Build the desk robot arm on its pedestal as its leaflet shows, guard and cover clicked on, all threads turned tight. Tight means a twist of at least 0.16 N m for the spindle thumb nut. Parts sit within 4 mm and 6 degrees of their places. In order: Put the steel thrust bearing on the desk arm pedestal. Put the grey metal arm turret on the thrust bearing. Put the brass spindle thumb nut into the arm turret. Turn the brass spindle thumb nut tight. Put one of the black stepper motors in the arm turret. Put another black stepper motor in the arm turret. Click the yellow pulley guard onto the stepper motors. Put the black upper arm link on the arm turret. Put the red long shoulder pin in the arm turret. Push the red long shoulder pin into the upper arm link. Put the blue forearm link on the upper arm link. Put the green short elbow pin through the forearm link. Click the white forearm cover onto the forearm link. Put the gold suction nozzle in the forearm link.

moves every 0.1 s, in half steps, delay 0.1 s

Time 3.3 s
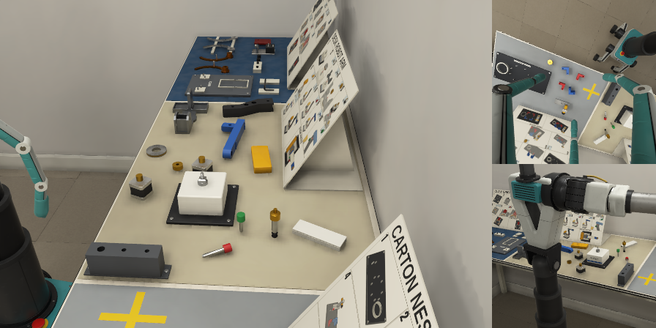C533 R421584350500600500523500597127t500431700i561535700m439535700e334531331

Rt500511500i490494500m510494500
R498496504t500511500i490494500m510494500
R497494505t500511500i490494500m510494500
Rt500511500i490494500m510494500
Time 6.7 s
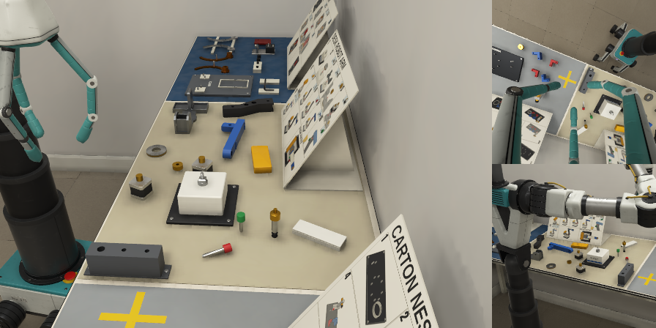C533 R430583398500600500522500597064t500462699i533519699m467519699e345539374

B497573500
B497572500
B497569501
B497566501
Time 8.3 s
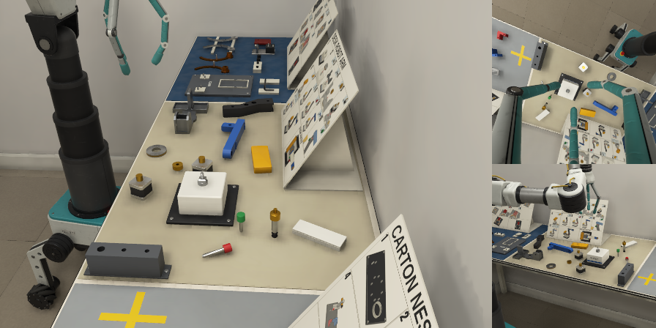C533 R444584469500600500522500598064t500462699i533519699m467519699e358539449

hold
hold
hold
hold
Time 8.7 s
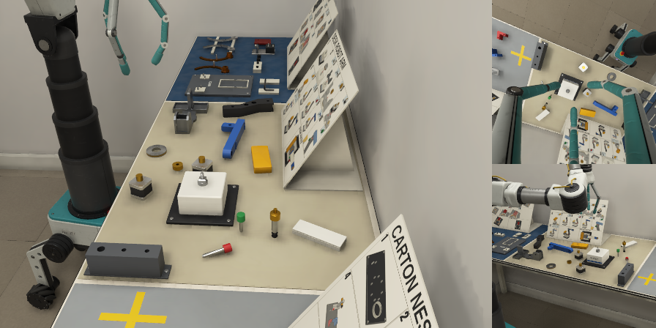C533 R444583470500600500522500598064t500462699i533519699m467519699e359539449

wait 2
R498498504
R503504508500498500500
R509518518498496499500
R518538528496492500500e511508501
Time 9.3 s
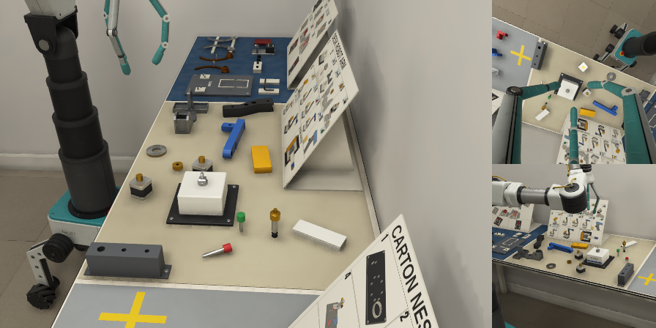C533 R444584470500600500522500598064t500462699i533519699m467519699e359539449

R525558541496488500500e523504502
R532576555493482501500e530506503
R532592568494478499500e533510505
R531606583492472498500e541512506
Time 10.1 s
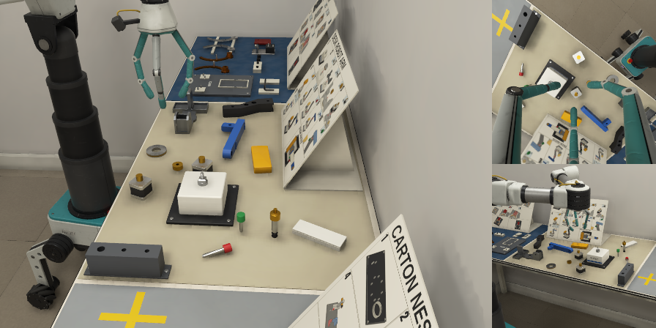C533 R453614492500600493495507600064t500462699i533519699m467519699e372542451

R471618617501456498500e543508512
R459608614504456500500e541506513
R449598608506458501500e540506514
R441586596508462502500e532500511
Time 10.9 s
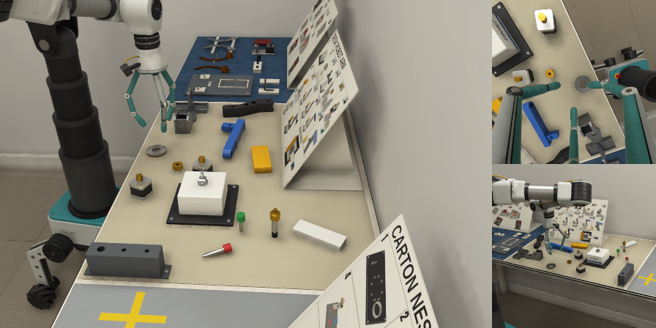C533 R438648526501600498450502587064t500462699i533519699m467519699e390543456

R474516523504490502500e502498501
R488506512
hold
hold
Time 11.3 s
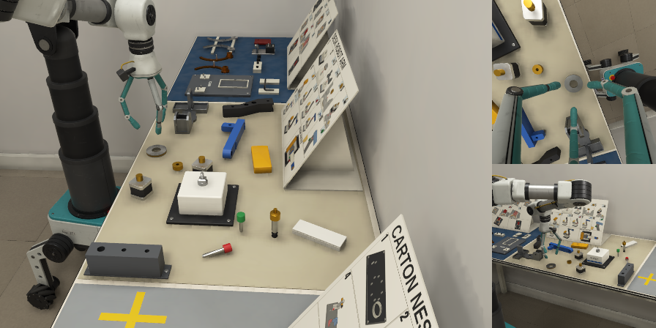C533 R435650529500600500446500584064t500462699i533519699m467519699e391543457

hold
R502510501
R502524501
R499542502
R496552503
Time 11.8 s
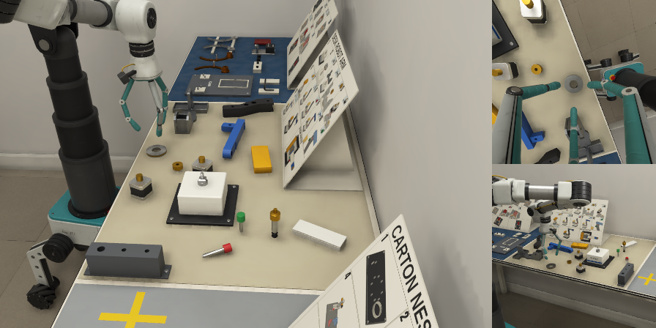C533 R435653529500600500447500585064t500462699i533519699m467519699e392545457

R494548504
R496538503
R499522502
hold
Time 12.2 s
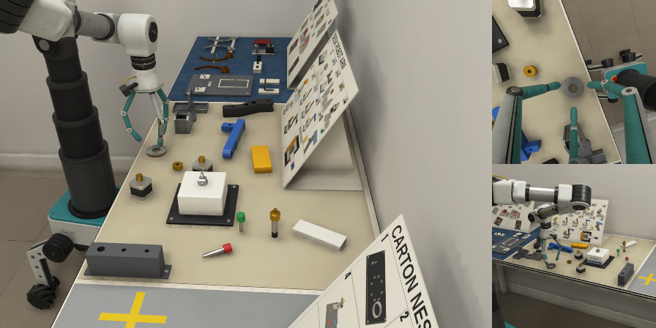C533 R435660529500600500447500585064t500462699i533519699m467519699e393548458

hold
hold
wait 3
R501512503500510500500
R502526501500516500500
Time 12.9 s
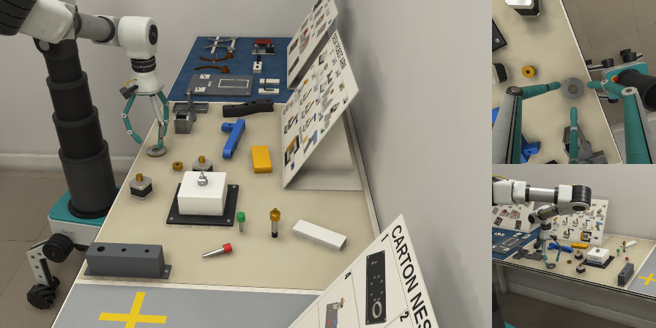C533 R435661529500600500447500585064t500462699i533519699m467519699e393549458

R502536501500516500500
R501536503
R499528502
R499518502
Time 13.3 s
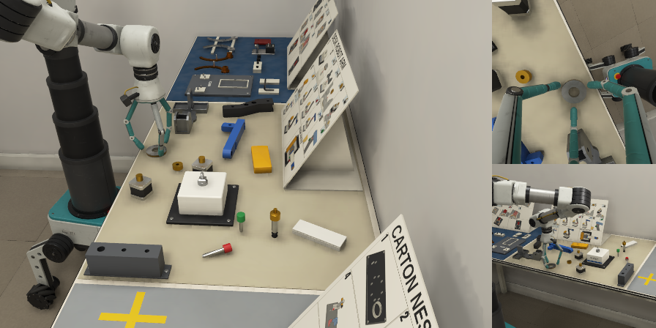C533 R435667529500600500453500588064t500462699i533519699m467519699e393552459

R499508502
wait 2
Rt500502500i498499500m502499500
Rt500508500i493497500m507497500
Rt500502500i497499500m503499500
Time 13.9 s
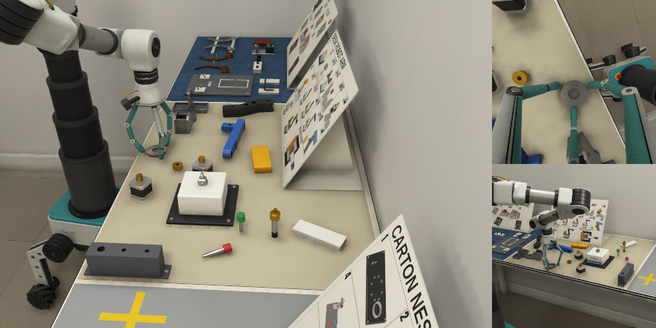C533 R435669529500600500453500589063t500463699i533518699m467518699e394554460

Rt500509498i487493498m512494498
Rt500516496i478488494m522488494
Rt500523494i472484491m528484491
hold
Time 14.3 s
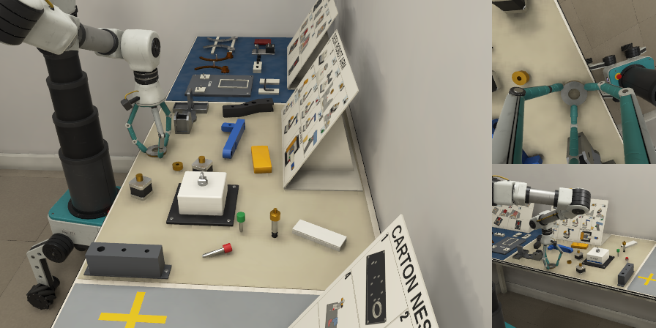C533 R435669529500600500454500589048t500469698i527515698m474515698e394554460

Rt500519495m525486492
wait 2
R499486502
R497474501
R499464502
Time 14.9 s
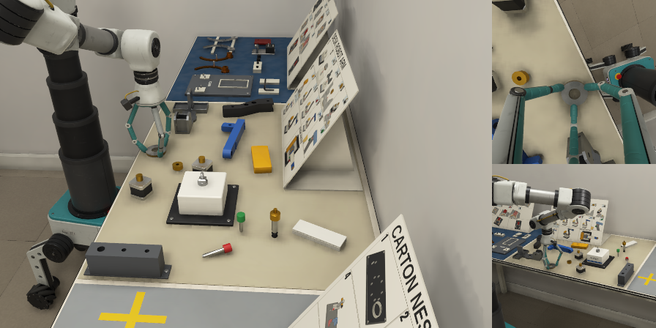C533 R435669529500600500453500589047t500470698i527515698m475514698e394554460

R499462502
R498468504e496476494
R499476502e497482496
R498484504m526487491
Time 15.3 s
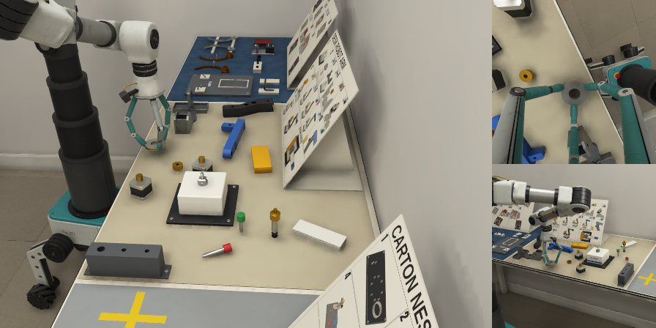C533 R435663529500600500454500589047t500470698i527515698m475514698e393550459

hold
hold
hold
R509490491
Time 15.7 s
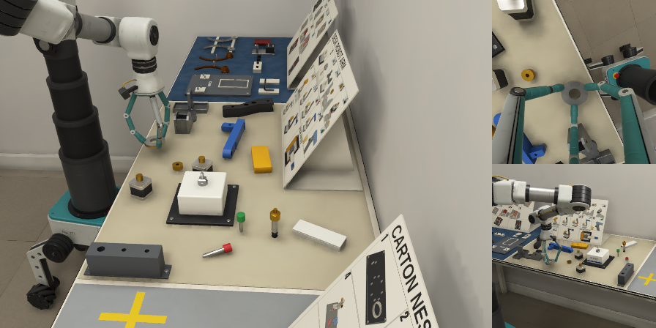C533 R435662529500600500454500589047t500470698i527515698m475515698e393549459

R517480477500504500500
R533466458500512500500
R545452446500520500500
R555442435500526500500
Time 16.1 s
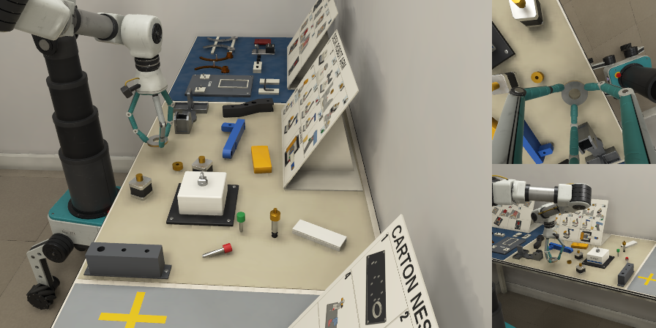C533 R439658524500600500457500590047t500470698i527515698m475515698e391547458

R564434426500532500500
R567436419500536500500
R570438414499538502500
R569446411499540502500e487470494
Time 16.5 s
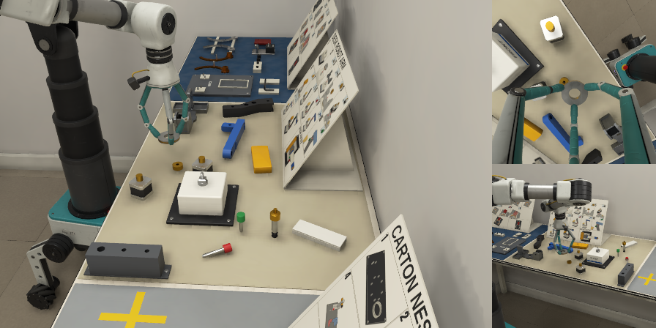C533 R450648511500600501474499597047t500470698i527515698m475515698e387541455

R569452406500542500500e491472496
R565464400498546499500
R562474397498546499500t500518496i473485491m526488492
R558488392498546499500
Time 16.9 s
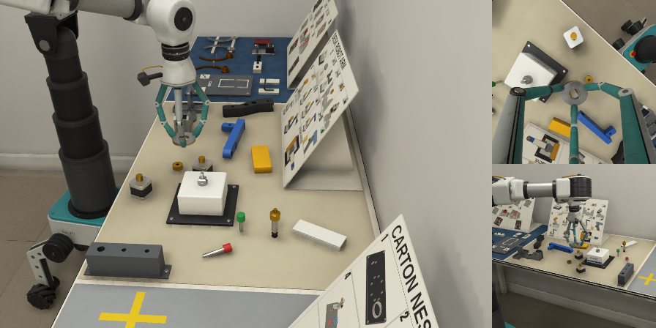C533 R463641493500600501503499600047t500470698i527515698m475515698e385536454

R553500392500544500500
R543510399500542500500
R532516409500536500500
R521522432498526499500e515508505
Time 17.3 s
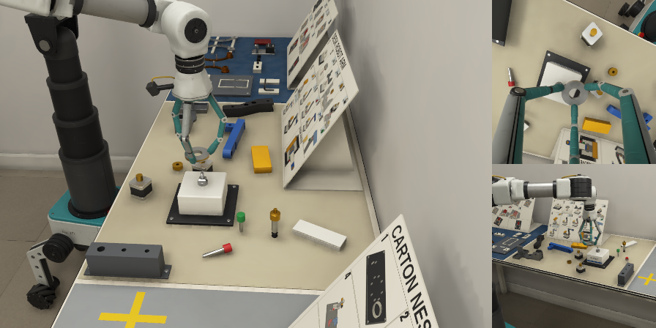C533 R470642477499600502525499597047t500471698i527515698m475516698e386537455

R512528455498516499500
R506530478
R502528492
hold
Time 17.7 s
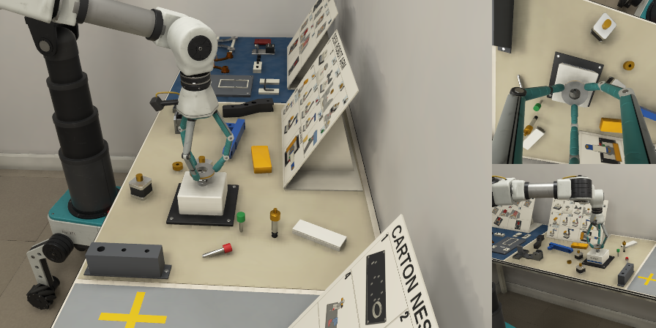C533 R473647469500600501534499594047t500471698i527515698m475516698e388538456

hold
R498498504
hold
hold
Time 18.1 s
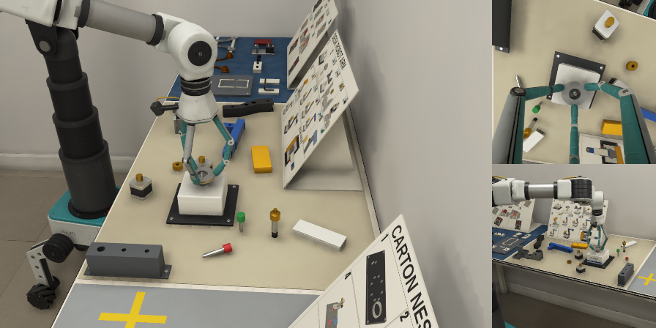C533 R473649469500600501534499594047t500471698i527515698m475516698e389539456

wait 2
R496498503
R496500503
R496502503i472485491m526487491
R498506504
R498506504
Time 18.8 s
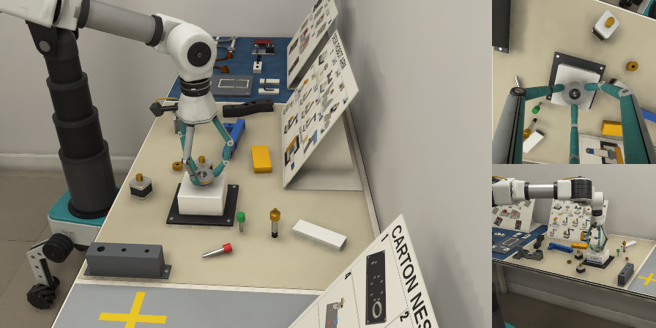C533 R472650469500600501534499594047t500471698i527516698m475515698e388540456

R498508504
R498508504
R498510504
R499510502501500498500
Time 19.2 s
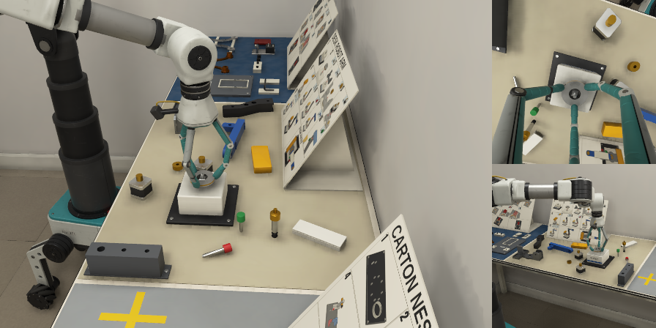C533 R472652469500600501534499594047t500471698i527516698m475515698e389540456

R499510502
hold
hold
hold
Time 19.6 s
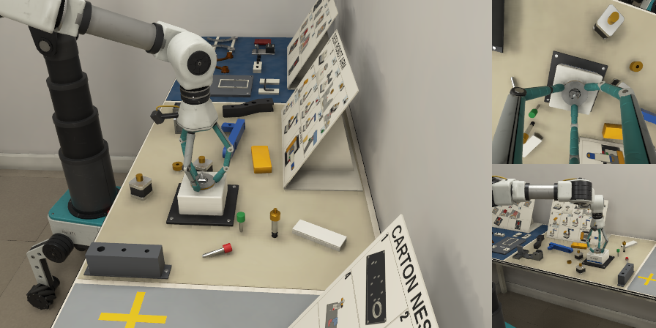C533 R472654469500600501534498594047t500471698i527516698m475515698e389541456

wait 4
Rt500509498i485493496m514494496
Rt500499500i500500501m500500501
Ri501500500m499500500
Rt500498500i501500500m499500500
Rt500498500i501501499m499501499
Rt500498500i502501500m498501500
Rt500495500i504502500m495503500
Rt500495501m495502501
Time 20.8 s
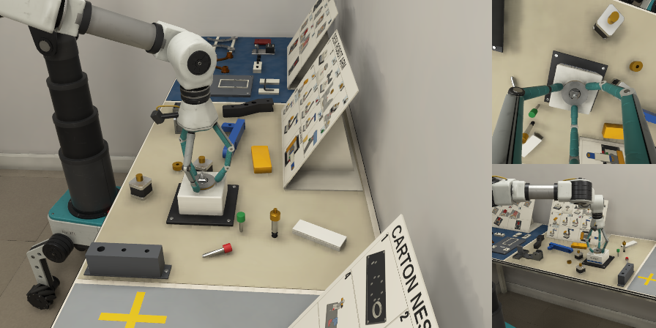C533 R472654469501600501534498594054t500467698i529517699m472517699e389541456

hold
hold
R496490503i501500501m499500500
R496476503t500499501
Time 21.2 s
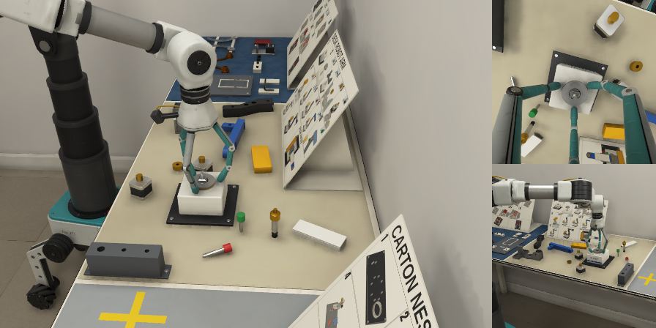C533 R472653469500600501534499594063t500462699i533519699m467519699e389541456

R499466502
R499466502
R499476502
hold
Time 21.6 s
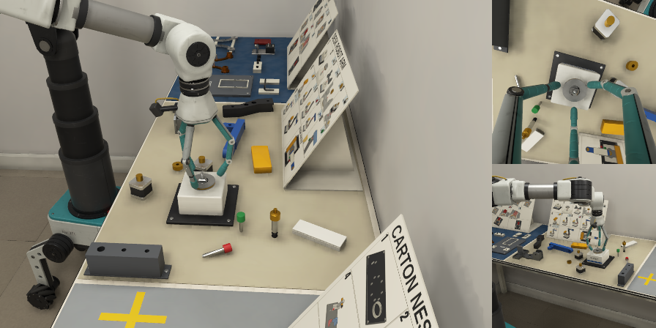C533 R472649469501600501534498594064t500461700i533519700m467519699e388540455

hold
hold
hold
R495494520t500495500i504503500m495503500
R490490540500502500500t500489500i509506500m490506500
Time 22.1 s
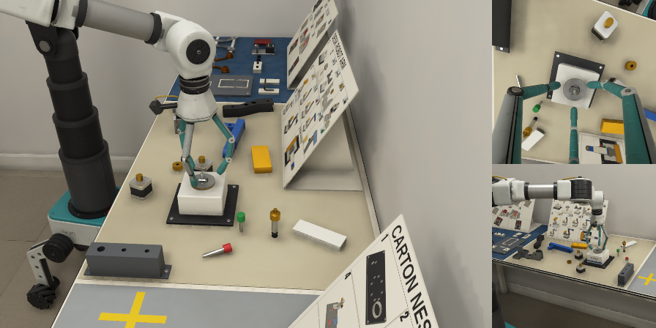C533 R472648469500600501534498594066t500460700i534519700m466520699e388540455

R485488568500512500500t500485500i513508500m486508500e502494501
R480488590497524501500t500483500i515509500m485508500e505494503
R476492611497536501500t500483500i516509500m485509500e511498505
R472494624497546501500t500483500i516509500m485509500e519502507
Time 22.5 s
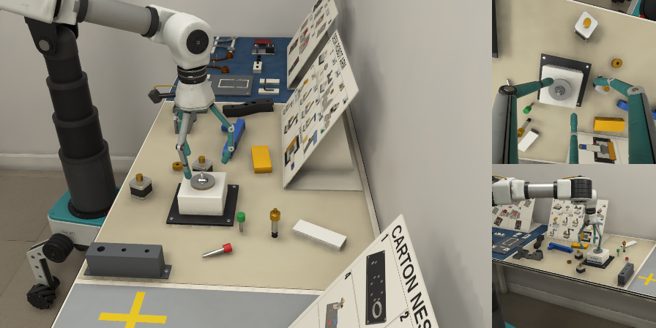C533 R470647482500600500544499590108t500439700i552530700m448530700e388539456

R471496630499552502500t500484500i515508500m486508500e524502509
R471496632499554502500
R471494632498556499500t500495499
R470496634498556499500i501501499
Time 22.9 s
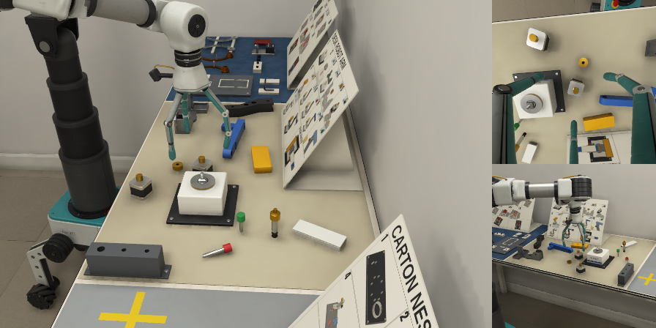C533 R466646501500600499566501575139t500424700i566538700m435537700e392539457

R471498632498558499500m499501500
R472498633498558499500
R471500632498558499500e560518537
R471498632498558499500e565516544
